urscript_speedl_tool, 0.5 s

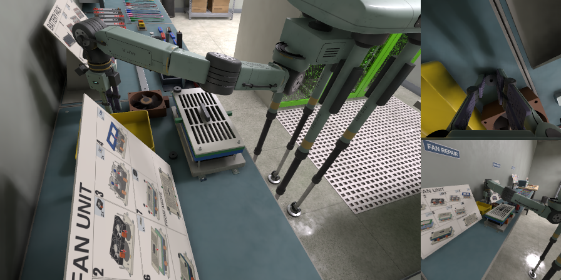R -296 490 626, 0 100 0, 19 0 98, 23. Base. Camera 513, 7 70 71, 100 -9 0

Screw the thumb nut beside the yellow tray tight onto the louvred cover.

speedl(in_tool([-0.126, -0.036, -0.176, 0.00, 0.01, -1.33]), a=5)
rq_move(222)
set_base([0.000, 0.000, 0.000])
